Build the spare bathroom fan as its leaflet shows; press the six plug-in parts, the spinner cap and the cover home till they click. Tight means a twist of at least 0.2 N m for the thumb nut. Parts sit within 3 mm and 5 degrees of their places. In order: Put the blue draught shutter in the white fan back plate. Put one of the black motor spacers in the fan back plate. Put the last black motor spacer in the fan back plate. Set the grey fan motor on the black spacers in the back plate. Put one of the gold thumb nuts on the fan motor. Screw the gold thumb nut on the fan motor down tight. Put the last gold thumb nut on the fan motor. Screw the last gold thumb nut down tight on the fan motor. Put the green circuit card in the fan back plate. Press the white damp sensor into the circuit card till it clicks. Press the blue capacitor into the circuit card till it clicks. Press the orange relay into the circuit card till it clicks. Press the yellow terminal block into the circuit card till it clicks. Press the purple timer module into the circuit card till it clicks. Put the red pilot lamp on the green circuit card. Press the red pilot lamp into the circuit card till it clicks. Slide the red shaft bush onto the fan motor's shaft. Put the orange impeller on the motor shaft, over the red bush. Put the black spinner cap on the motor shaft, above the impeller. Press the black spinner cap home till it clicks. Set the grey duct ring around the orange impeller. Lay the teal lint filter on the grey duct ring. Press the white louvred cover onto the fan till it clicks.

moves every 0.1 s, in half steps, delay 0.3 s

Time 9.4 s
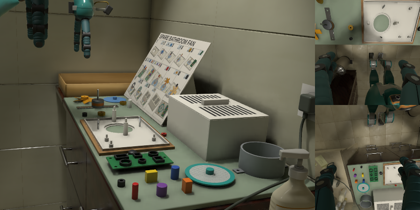C514 R449510425501600500468501595126t500425646i512574647m488574647e454476355 L450526520500600500532500405126t500575645i512426647m488426647e389483561

hold
B504502500
B514507502
B527514504
B539521505
B547525506
B551527507
B552527507
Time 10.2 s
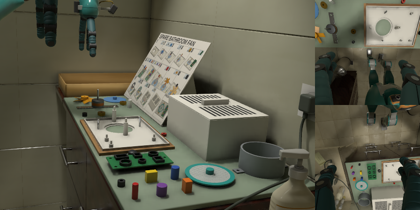C514 R457509434501600500467500594126t500425646i512574647m488574647e462476364 L457526529501600500533500406126t500575645i512426647m488426647e395483569

B549526506
B541522505
B531517504
B518509503
hold
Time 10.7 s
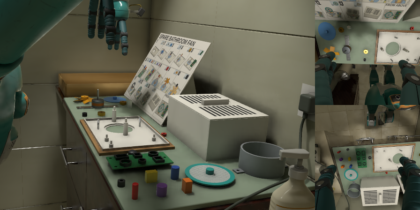C514 R478510459500600499465501594126t500425646i512574647m488574647e484476389 L476527554500600500536500407126t500575645i512426647m488426647e412483592

hold
hold
hold
hold
hold
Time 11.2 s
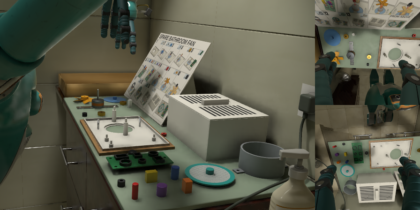C514 R480509462501600500464500593126t500425646i512574647m488574647e488476393 L478526557500600500536500407126t500575645i512426647m488426647e415483596

hold
hold
R498492499e514508508 L500490500e508510507
R498474499501500498500e528510516 L498474499501500498500e515514511
R498458499e531502522 L498456499e519508511
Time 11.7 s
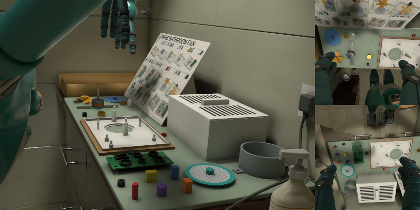C514 R480510462501600500464501593126t500425646i512574647m488574647e488476393 L478526558500600500536500407126t500575645i512426647m488426647e415483596

R497446501e526490527 L498444499e519496504
R496446500e518484524 L497446501500500500500e516488500
R498454499e509478517 L497454501e511484497
R500462500e500472507 L500462500e506482497
R502466501e495468501 L502466501e507482495
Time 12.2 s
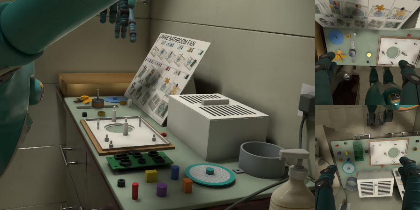C514 R480498462502600500464500593126t500425646i512574647m488574647e494476398 L477514557502600500536500407126t500575645i512426647m488426647e419483597

R503474502e493468496 L502478501e507490495
R506492501499500502500e493478492 L503496502499500502500e509504496
L504506500498500503500e508508498
R503508502 Le507510500
hold
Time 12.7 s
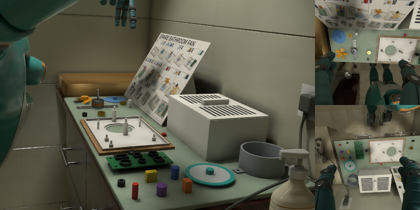C514 R480490462501600500464500593126t500425646i512574647m488574647e493468398 L478506558502600500536500407126t500575645i512426647m488426647e421480596

hold
R500518488t500501500i500499500m500499500e486490471 L495516513501500498500t500498500i500502500m500502500e480492511
R504546477t500510500i500490500m500490500e475492447 L492542530t500490500i500510500m500510500e460492518
R507568465t500512500i500488500m500488500e474506432 L486562548t500488500i500512500m500512500e447500527
R510584459t500511500i500489500m500489500e482528432 L483576557t500489500i500511500m500511500e447518532
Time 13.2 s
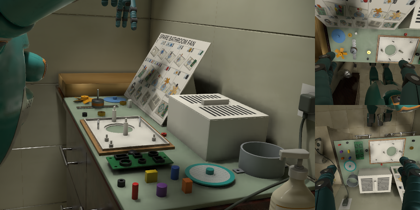C514 R481494461501600499464501593126t500426646i512573647m488573647e493468397 L477511560500600500536500407126t500574646i512427647m488427647e421481597

R512592456t500508499i500490499m500490499e483540433 L483584562t500492500i500511500m500511500
R511596453t500506500i500489500m500489500e480540435 L483586562t500494500i500511500m500511500
R511594453t500506500i500489500m500489500 L481584561t500494500i500511500m500511500
R508594454t500506500i500488500m500488500 L481584561t500494500i500511500m500511500
R508594454t500507500i500489500m500489500 L483586562t500493500i500511500m500511500
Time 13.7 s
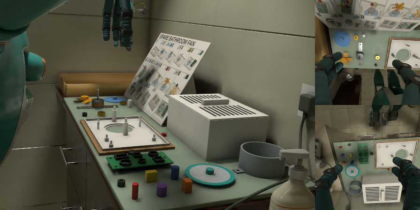C514 R484518450501600500464501593096t500441646i512554647m488554647e487475379 L473532575500600500536500407096t500559646i512446647m488446647e407486605

R512592456501500498500t500508500i500489500m500489500 L483584562503500499500t500493500i500511500m500511500
R513596454t500508500i500488500m500488500 L482586563t500492500i500511500m500511500
R511596453t500509500i500488500m500488500 L481584561t500491500i500512500m500512500
R510592455t500509500i500488500m500488500 L482582559t500491500i500512500m500512500
R510592455t500509500i500488500m500488500 L483576557t500491500i500512500m500512500
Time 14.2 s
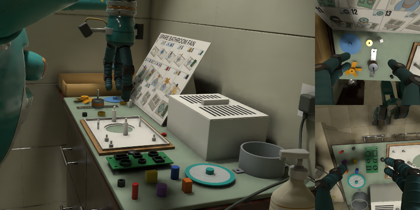C514 R486541439501600500464500593072t500451646i512540647m488540647e478484364 L469553590500600500536500407073t500550646i512460647m488460647e397493609

R510592455t500510500i500488500m500488500 L487562546t500491500i500513500m500513500
R509586457t500512500i500494500m500494500 L492542530t500489500i500506500m500506500
R507566467t500512500i500494500m500494500 L495520516t500488500i500506500m500506500
R506546478t500513500 Lt500487500i500504500m500504500
R503524488t500504499i500496499m500496499 L500500500t500496499i500502499m500502499
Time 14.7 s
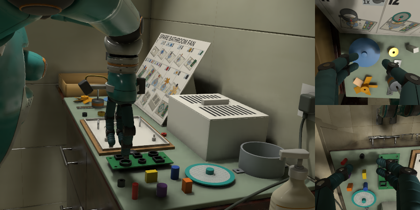C514 R489566427501600500464500593042t500465646i512523647m488523647e471488357 L466571603500600500536500407042t500536646i512477647m488477647e392499610

Rt500515495i500487496m500487496 Lt500490497i500510497m500510497
Rt500503499i500499499m500499499 Lt500495500i500501500m500501500
Rt500513497i500492498m500492498 Lt500491498i500505499m500505499
Rt500498502i500506502m500506502 L500502500t500484494i500510496m500510496
L500514500t500500501i500497501m500497501
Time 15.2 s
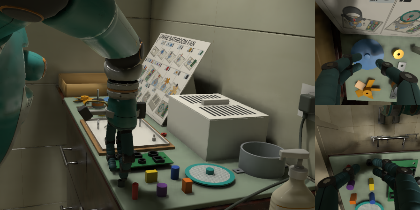C514 R489572424501600500464500593017t500481644i512515645m488515645e470489356 L465571603501600500536500407021t500521645i512483646m488483646e392499610

L501528498
L501532498
Ri500501500m500501500 L500528500t500504501
L500516500498500499500i500499500m500499500
hold
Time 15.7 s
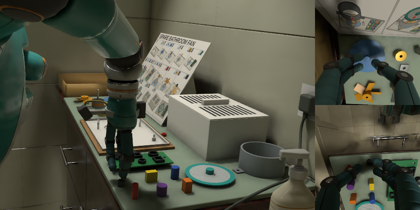C514 R489572424501600500464500593023t500480645i512519647m488519647e470489356 L465576603500600500536500407021t500519645i512482647m488482647e393501610

hold
hold
Lt500496500i500504500m500504500
Lt500495500i500505500m500505500
Li500505500m500505500
L502500501t500495500i500505500m500505500
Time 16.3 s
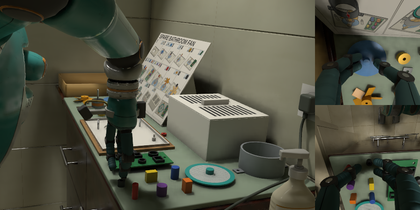C514 R489572424501600500464500593023t500479645i512520646m488520646e470489356 L465578603501600500536499407022t500520645i512481647m488481647e393502610

Lt500495500i500505500m500505500
Lt500495500i500505500m500505500
Lt500501500i500505500m500501500
Lt500501500i500505500
Li500505500m500500499
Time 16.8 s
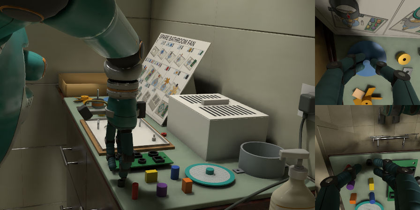C514 R489572424501600500464500593023t500479645i512520646m488520646e470489356 L466578603501600500536499407008t500513646i512489647m488487647e393502610

Lt500497499i500501499m500503499
Lt500493497i500502498m500505498
Lt500494498
hold
hold
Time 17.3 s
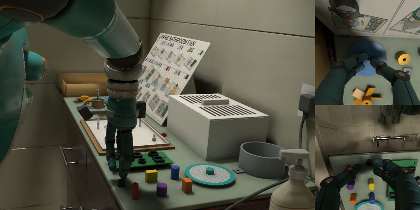C514 R489572424501600500464500593023t500479645i512520646m488520646e470489356 L466578603501600500536499407006t500514645i512492646m488488647e393502610

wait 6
L500496500
L499478497
L502456489500502500500
L507450460500504500500
L511456428500504500500
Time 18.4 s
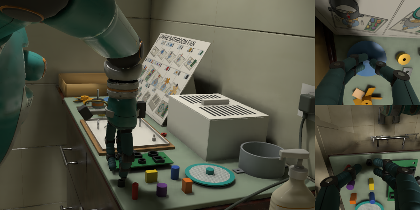C514 R489572424501600500464500593023t500479645i512520646m488520646e470489356 L466578603501600500536499407005t500513645i512493646m488488647e392501610

L514468407500506500500
L516476401500506500500
L517482399499506502500
L517484399499506502500
L517484399500508500500e561500482
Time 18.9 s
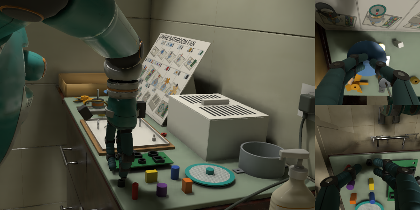C514 R489572424501600500464500593023t500479645i512520646m488520646e470489356 L468566584501600500532500405005t500513645i512493646m488488647e397499609

L517484399500508500500
L517482399500506500500
L517482399500506500500
L515484398498506499500
L515484398497506501500
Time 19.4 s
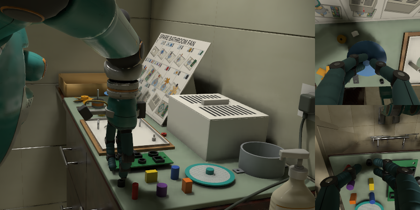C514 R489572424501600500464500593023t500479645i512520646m488520646e470489356 L472562560501600500526500403005t500513645i512493646m488488647e414500604

L517482399499506502500
L517482399500508500500e575492442
L516488401500508500500e570492439
L514498404500506500500e564498437
L512524424498504499500
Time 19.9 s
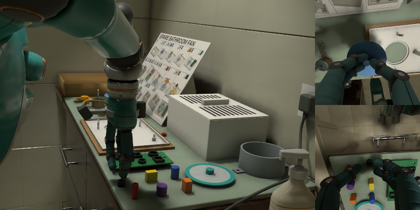C514 R489572424501600500464500593023t500479645i512520646m488520646e470489356 L476557530500600500520500402005t500513645i512493646m488488647e434501592

L508550447498504499500
L504568472
L501570491
L500560500i500501500m500505498
L499548502
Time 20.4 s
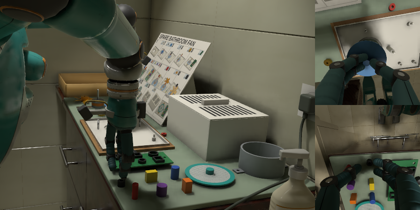C514 R489572424501600500464500593023t500479645i512520646m488520646e470489356 L479565512500600500516500401005t500513645i512493646m488488647e446506580

L500526500
hold
hold
L500500500502500501500
L501502503504500500500
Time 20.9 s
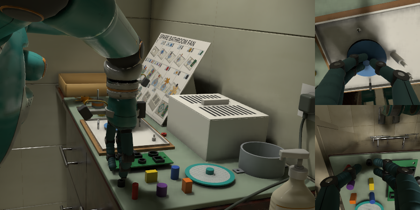C514 R489572424501600500464500593023t500479645i512520646m488520646e470489356 L479575512501600500516500401005t500513645i512492646m488488647e446511579

L503504502507498500500
L502504501
L500504500503500499500
L500506500502500501500
L500510500
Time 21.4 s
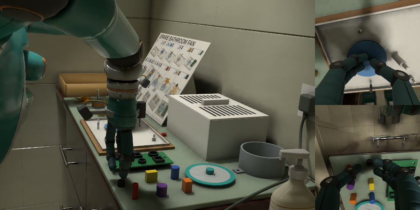C514 R489572424501600500464500593023t500479645i512520646m488520646e470489356 L479576513500600503516503401005t500513645i512492646m488488647e447511578

hold
hold
L500500500
hold
Lm500504499
